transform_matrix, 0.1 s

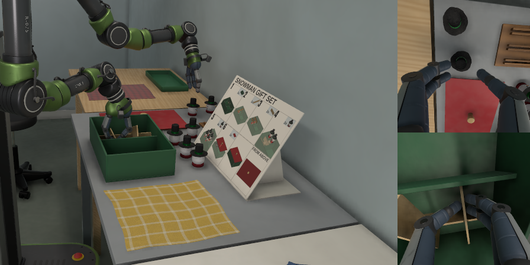R 300 50 41, -9 -2 -100, -98 -19 10, 6, tips 0 -12 145, 12 10 146, -12 11 146. L 632 426 132, 14 3 -99, 21 -98 0, 45, tips 0 32 146, 12 -30 147, -12 -30 147. Base. Camera 324 -1352 636, 18 91 -37, 98 -16 8
right matrix: 0.190 -0.977 -0.095 0.300 -0.982 -0.188 -0.023 0.050 0.004 0.098 -0.995 0.041; gripper: 0.006; thumb: 0.000 -0.012 0.145; index: 0.012 0.010 0.146; middle: -0.012 0.011 0.146
left matrix: 0.969 0.208 0.136 0.632 0.206 -0.978 0.026 0.426 0.139 0.003 -0.990 0.132; gripper: 0.045; thumb: 0.000 0.032 0.146; index: 0.012 -0.030 0.147; middle: -0.012 -0.030 0.147
base: 0.000 0.000 0.000

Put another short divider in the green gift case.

right matrix: 0.190 -0.977 -0.094 0.300 -0.982 -0.188 -0.022 0.049 0.004 0.097 -0.995 0.065; gripper: 0.014; thumb: 0.000 -0.016 0.145; index: 0.012 0.015 0.147; middle: -0.012 0.014 0.146
left matrix: 0.969 0.208 0.137 0.632 0.206 -0.978 0.025 0.426 0.139 0.004 -0.990 0.132
